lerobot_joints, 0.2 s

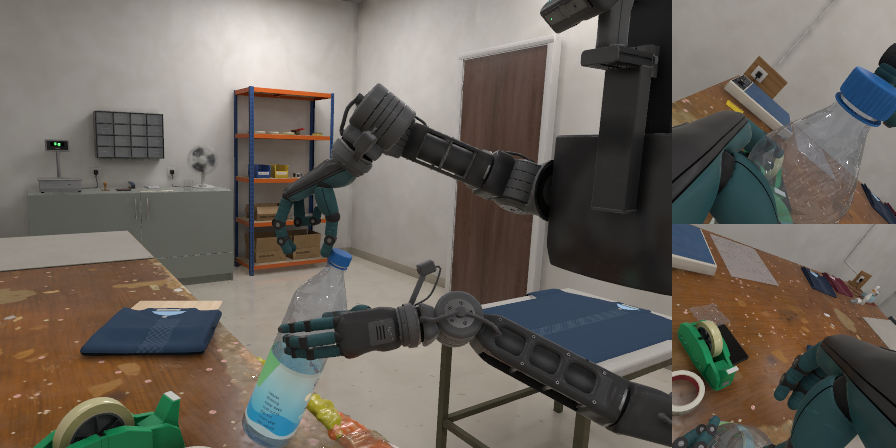R joints 114 30 -104 90 75 -99 103, 609 -171 329, 1 -1 -100, 66 -75 1, 43, tips 16 17 125, 24 75 125, 6 75 125, -10 40 66. L joints 28 -1 -46 93 -16 -37 116, 600 -171 206, 38 -90 -20, -92 -38 -3, 84, tips 14 -1 124, 20 -104 125, 4 -97 125, -13 -99 122. Torso joints 310. Camera 954 491 479, -51 -85 -15, -86 51 2
{"right_j1.pos": 114.2, "right_j2.pos": 29.6, "right_j3.pos": -103.6, "right_j4.pos": 89.6, "right_j5.pos": 74.5, "right_j6.pos": -98.9, "right_j7.pos": 103.3, "right_grip.pos": 45, "right_thumb_x.pos": 15.5, "right_thumb_y.pos": 17.0, "right_thumb_z.pos": 124.9, "right_index_x.pos": 23.8, "right_index_y.pos": 75.3, "right_index_z.pos": 125.3, "right_middle_x.pos": 6.0, "right_middle_y.pos": 75.2, "right_middle_z.pos": 125.2, "right_ring_x.pos": -10.2, "right_ring_y.pos": 39.9, "right_ring_z.pos": 65.7, "left_j1.pos": 27.5, "left_j2.pos": -0.5, "left_j3.pos": -46.3, "left_j4.pos": 93.0, "left_j5.pos": -16.1, "left_j6.pos": -36.8, "left_j7.pos": 115.9, "left_grip.pos": 88, "left_thumb_x.pos": 14.3, "left_thumb_y.pos": -1.1, "left_thumb_z.pos": 124.2, "left_index_x.pos": 20.3, "left_index_y.pos": -103.7, "left_index_z.pos": 124.9, "left_middle_x.pos": 3.7, "left_middle_y.pos": -97.0, "left_middle_z.pos": 125.0, "left_ring_x.pos": -12.7, "left_ring_y.pos": -99.4, "left_ring_z.pos": 122.4, "t1.pos": 309.7}

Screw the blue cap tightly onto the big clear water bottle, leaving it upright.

{"right_j1.pos": 114.1, "right_j2.pos": 29.9, "right_j3.pos": -103.6, "right_j4.pos": 90.3, "right_j5.pos": 74.6, "right_j6.pos": -98.6, "right_j7.pos": 102.9, "right_grip.pos": 55, "right_thumb_x.pos": 7.5, "right_thumb_y.pos": 7.8, "right_thumb_z.pos": 124.3, "right_index_x.pos": 24.3, "right_index_y.pos": 75.1, "right_index_z.pos": 125.9, "right_middle_x.pos": 5.8, "right_middle_y.pos": 75.1, "right_middle_z.pos": 125.9, "right_ring_x.pos": -10.2, "right_ring_y.pos": 39.7, "right_ring_z.pos": 65.6, "left_j1.pos": 27.4, "left_j2.pos": -0.5, "left_j3.pos": -46.3, "left_j4.pos": 93.1, "left_j5.pos": -16.2, "left_j6.pos": -36.8, "left_j7.pos": 115.9, "left_grip.pos": 72, "left_thumb_x.pos": 23.2, "left_thumb_y.pos": -27.8, "left_thumb_z.pos": 123.4, "left_index_x.pos": 21.1, "left_index_y.pos": -97.5, "left_index_z.pos": 127.1, "left_middle_x.pos": 3.0, "left_middle_y.pos": -89.4, "left_middle_z.pos": 125.1, "left_ring_x.pos": -13.6, "left_ring_y.pos": -96.2, "left_ring_z.pos": 123.1, "t1.pos": 309.9}
